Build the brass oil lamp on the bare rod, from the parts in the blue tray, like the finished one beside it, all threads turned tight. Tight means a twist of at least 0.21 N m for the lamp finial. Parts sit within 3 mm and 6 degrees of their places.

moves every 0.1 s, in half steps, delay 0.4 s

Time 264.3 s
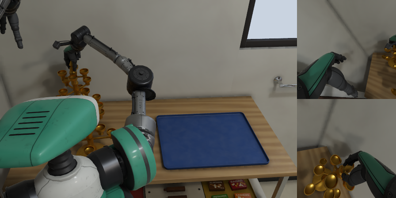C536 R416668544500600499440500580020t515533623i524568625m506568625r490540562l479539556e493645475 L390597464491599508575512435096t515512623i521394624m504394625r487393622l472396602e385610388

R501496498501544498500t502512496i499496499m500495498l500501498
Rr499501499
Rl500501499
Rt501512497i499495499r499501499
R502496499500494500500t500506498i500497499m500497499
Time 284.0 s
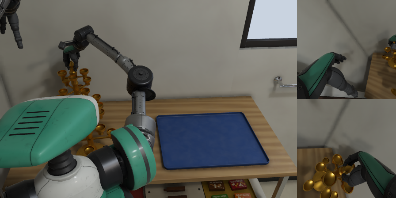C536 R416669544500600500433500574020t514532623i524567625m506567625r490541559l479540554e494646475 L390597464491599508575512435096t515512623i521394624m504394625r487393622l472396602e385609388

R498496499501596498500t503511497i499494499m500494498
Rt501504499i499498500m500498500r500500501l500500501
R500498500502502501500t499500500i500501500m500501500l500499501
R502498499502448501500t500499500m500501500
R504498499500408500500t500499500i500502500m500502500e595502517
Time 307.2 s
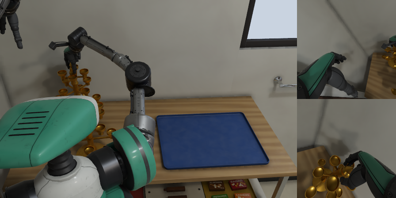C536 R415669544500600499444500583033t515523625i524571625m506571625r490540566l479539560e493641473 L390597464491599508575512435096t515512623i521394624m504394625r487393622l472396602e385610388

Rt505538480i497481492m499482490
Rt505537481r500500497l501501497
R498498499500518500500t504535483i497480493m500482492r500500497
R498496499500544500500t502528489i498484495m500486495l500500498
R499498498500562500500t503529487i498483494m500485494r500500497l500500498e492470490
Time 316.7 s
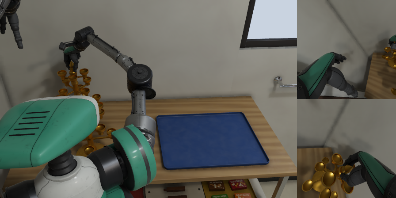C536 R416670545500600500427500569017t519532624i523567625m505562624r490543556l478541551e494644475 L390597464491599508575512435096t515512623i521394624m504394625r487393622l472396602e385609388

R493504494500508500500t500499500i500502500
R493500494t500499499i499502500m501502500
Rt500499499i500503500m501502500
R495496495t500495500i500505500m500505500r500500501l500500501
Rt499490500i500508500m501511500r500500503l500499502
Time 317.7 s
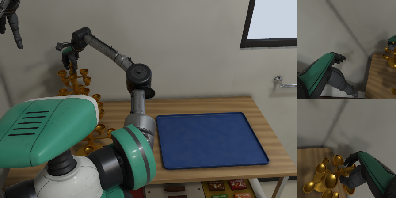C536 R414670544500600500430500571033t518524624i523573625m505570624r490542557l478541552e493643474 L390597464491599508575512435096t515512623i521394624m504394625r487393622l472396602e385609388

Rr500500502l501499503
Rr500500502
Rl500500501
Rl500500501
hold
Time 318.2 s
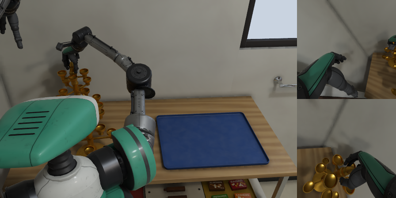C536 R415670545500600500430500571040t516519624i523574625m506575625r490541564l479539558e493643474 L390597464491599508575512435096t515512623i521394624m504394625r487393622l472396602e385609388

R502498501t499505500i500495500m500495500
R504496501500496500500t499511500i500489500m500489500
R504494501500494500500t500511500i500489500m500488500
Rt500511500i500489500m500489500
R502498499t501508498i500496499m500496498r500500499l500501499
Rt503525490i498489496m499489494r500500497l500501498
Rt505538480i497482492m499482490l501500497
Rt505538480i497480491m499481490r500500497l501500497
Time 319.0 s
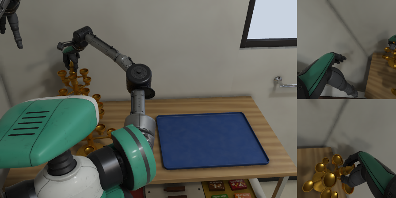C536 R415669545500600500428500570023t515528624i523566626m506566626r490540566l479539559e493644475 L390597464491599508575512435096t515512623i521394624m504394625r487393622l472396602e385609388

R500498500500516500500t505539480i497477491m500478490r500500497
R500498500500540500500r500500497l500500498
R499496498500560500500r500500497l500500498
R499498496500568500500m497478489r500500497l500501498e483470487
R499498498500568500500
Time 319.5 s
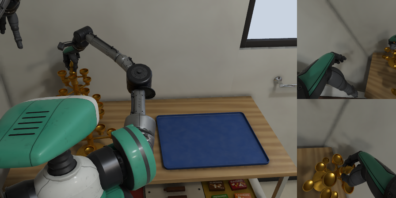C536 R415669545500600500428500569018t516532623i524565625m505565625r490540563l479539556e493644475 L390597464491599508575512435096t515512623i521394624m504394625r487393622l472396602e385609388

R501498498501568498500t512539480i494481492m496476488r500501497l500501498
R502496499501570498500t515538481i494483493
R505496497500570500500t519537482i495484493l500501498
R507496498500556500500t522535483i495486494r499501499
R505496495501530498500t525534483l500501499
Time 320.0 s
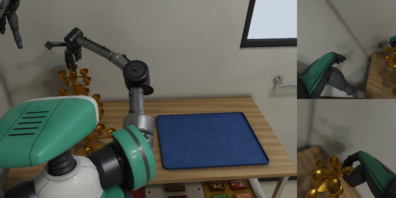C536 R415669544500600500463500593016t509532623i526561625m510566625r490540559l479540553e490638472 L389597464491599508575512435096t515512623i521394624m504394625r487393622l472396602e385610388

Rt526534484r500502499e485492494
Rt527533484
R505496495498502499500
hold
Rt515517495i498492497m495486494
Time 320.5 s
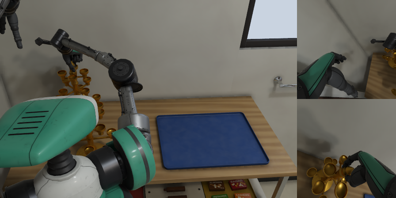C536 R414670545500600501516499599014t502534622i525560625m512566625r490542556l478542551e479636470 L389597465491599508575512435096t515512623i521394624m504394625r487393622l472396602e385610388

R505496495498502499500t499500500i500499500m500499500
R505496495498494499500t500499500i500501500m500501500
R505496495498484499500t501498500i500502500m501501500
R505498495498464499500t501498500i499502500m500501500
R505498497498442499500t501497500i499501499m500501499
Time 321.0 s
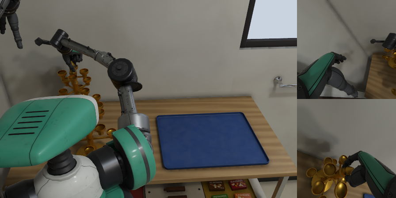C536 R414669545500600501516499599015t502533622i525561625m512566625r490543556l478542551e479635470 L389597465491599508575512435096t515512623i521394624m504394625r487393622l472396602e385609388

R504500499498444499500t505490502i499507500m499506499r500498504l500499503
R502500499499468502500t509488502i499512500m497508499
Rt510491502i499512500m495504500r500498507l501498506
R498498499t507496501i499504500m497500500l500499503
Rt504499500i499498500m497498500r500500504
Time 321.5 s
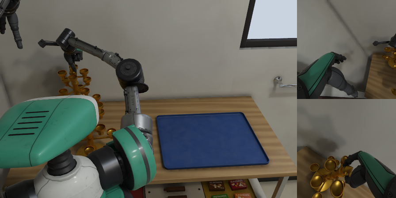C536 R415669544501600500487500599023t502530622i525566625m513570626r490543556l478542551e486637471 L390597464491599508575512435096t515512623i521394624m504394625r487393622l472396602e385609388

Rt502500500i500497500r500500502l500500502
R500500500500482500500r500500502
R500500500500450500500t501500500e521508506
R502500501498428499500t501505500i500495500m499494500r500500501l501499502
R501498502500420500500t501511500i500490500m499489500
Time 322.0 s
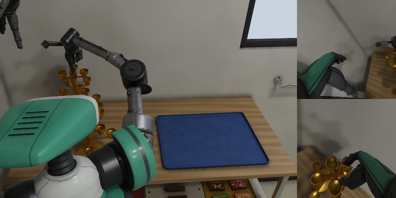C536 R415669544500600500478500598041t514519624i524575625m508575625r490541564l478540556e489638472 L389597464491599508575512435096t515512623i521394624m504394625r487393622l472396602e385609388

R501498502500436500500t501511500i500489500m500488500
R500500500500466500500t500510500i500489500m500489500
Rt499500500i499500500m500499500
Rt501515495i498494497m500493496r500500499l500501499
R501500498t503531487i497486494m499485492r500500497l500500498
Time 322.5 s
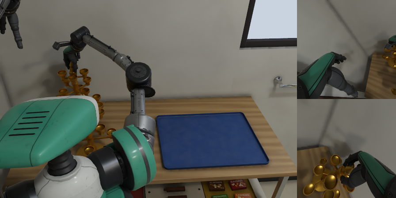C536 R415669545500600500434500575026t515526624i524568625m506567625r490541566l479539559e493642474 L390597464491599508575512435096t515512623i521394624m504394625r487393622l472396602e385610388

Rt505541479i497479492m499479489l501500497
R501498498500516500500t504539480r500500497l501500497
R499498498502540501500t504537482m500480491r500500497
R499498498502560501500t503529488i498483495m500484493l500500498
R501498498500568500500t505530487m499483493r500500497l500500498e483470487
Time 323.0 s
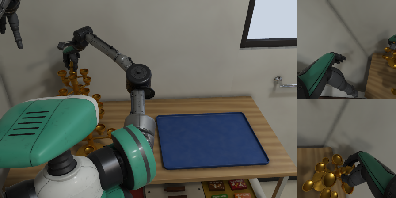C536 R415669545501600500428501569019t516530624i523564625m506564625r490541564l479539558e493644475 L390597464491599508575512435096t515512623i521394624m504394625r487393622l472396602e385610388

R501498498500568500500t508532485i497484494m498481491l500500498
R502498499500568500500t512536483i496483493m498478489r499500497l500501498
R502498499501570498500t516539480i496482492m498475487l500501498
R504498499501572498500t519538480r500501498
R507496498501558498500t522538481m499474487l500501499e443488487
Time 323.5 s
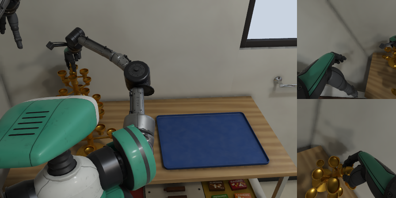C536 R415669544500600500457500590017t509531623i525562625m507565626r491540560l479539554e492640473 L389597464491599508575512435096t515512623i521394624m504394625r487393622l472396602e385610388

R503494495500530500500t524537481m501477489r500501499
Ri496481492m502480490r499501499l500501499
Rt524537481i495480492m503482491r499501499
Rt523535481i494478491m503485492r500502499
Rt509519493i498488496m499493496r500501500
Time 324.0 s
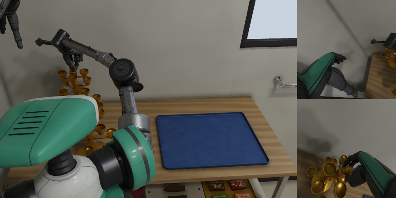C536 R415670545500600501515499599012t503534621i525561624m503562624r490541557l478541552e480636470 L390597465491599508575512435096t515512623i521394624m504394625r487393622l472396602e385610388

R488496497498498499500t495500499i502497499m499504502r500499501
R488496497498492499500t494499499i502499499m498505502
R488498497499480502500t496498499i501499499m499506501r500499500
R492498498499462502500t499498500i501500500m499505501
R494498498498440501500t500498500i501501499m499504500
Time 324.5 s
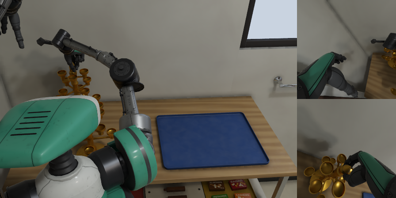C536 R417669544500600500517499598011t510535622i524566626m505555622r490543556l478541551e480635470 L391597464491599508575512435096t515512623i521394624m504394625r487393622l472396602e385609388

R494500498498442499500t504489502i500507500m500510501r500500503l500499501
R498500499500468500500t509485502i499510500m502514500r500499504l501498505
Rt509489502i498506501m503512501l500499504
Rt505496501i498501500m503504500r500499506l500499503
Rt502500500l500500502
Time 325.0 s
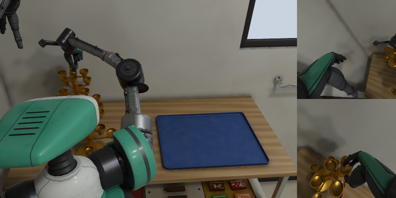C536 R415669544500600500486500599020t505531622i526567625m503564624r490541556l478541551e485636471 L390597464491599508575512435096t515512623i521394624m504394625r487393622l472396602e385609388

Rt501501500m501498500r500500504
R500500500500494500500t501499500i500501500m500500501l501500502
R502500499500466500500r500500501e522506504
R504502499499436502500t501502500i500498500m500497500r500500501l501500503
R506500502499422502500t500508500i500491500m500491499
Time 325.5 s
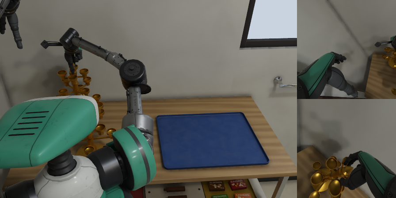C536 R415669544500600500478500598041t514519624i524574625m506575625r490540564l478539556e488638472 L390597464491599508575512435096t515512623i521394624m504394625r487393622l472396602e385609388

R504500501499424502500t500512500i500488500m500487499
R499500502500450500500t500511500i500488500m500488500
R500500500500480500500t500510500i499501500m500499500
Rt501507498i498495498m500496498r500500499l500500499
Rt503524490i498487495m499489494r500500497l500500497
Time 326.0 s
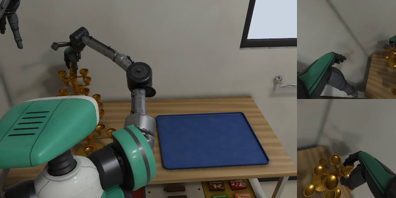C536 R416669544500600500439500579031t515523624i524569625m506569625r490540566l479539559e494641474 L390597464491599508575512435096t515512623i521394624m504394625r487393622l472396602e385610388

Rt504532484i497479492m499482491
R499500498500506500500t504534483i497478492m499481491r500500497l500500497
R499498498500526500500t504534483r500500497e502484494
R501498498500546500500t505535483r500500497l501501498
R501500498500558500500t506535482i497479492m500482491r500500497l501501498
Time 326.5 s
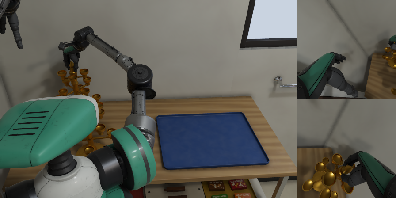C536 R416669545500600500427500569020t515531624i524567625m506565625r490540565l479540558e494644475 L390597464491599508575512435096t515512623i521394624m504394625r487393622l472396602e385610388

R501500498500556500500r500500497l500501498
R502500499500536500500
Rt512534483m501480491r500501498l500500498
R504498501501504498500
hold
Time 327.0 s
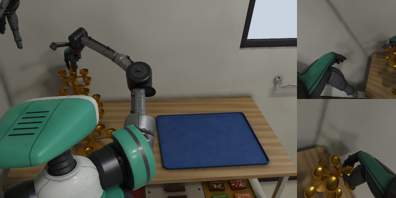C536 R415670544499600500453500588016t509533623i525563625m505565624r490540560l479541554e494641473 L389597464491599508575512435096t515512623i521394624m504394625r487393622l472396602e385609388

Rt513535482m499480490r500501499l500501499
R502500499
R502500499498506499500
R501500498498510499500t513535482r499501499
hold
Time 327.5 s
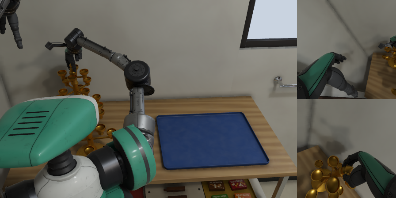C536 R415670544500600501463499593016t510533623i527563625m507565625r490541557l479541552e492639473 L389597464491599508575512435096t515512623i521394624m504394625r487393622l472396602e385609388

hold
Rt514535482i494480492r500501499
hold
Rt508519493i496489497m499489496
R501500496t499500500i501499500m500499500r500499500
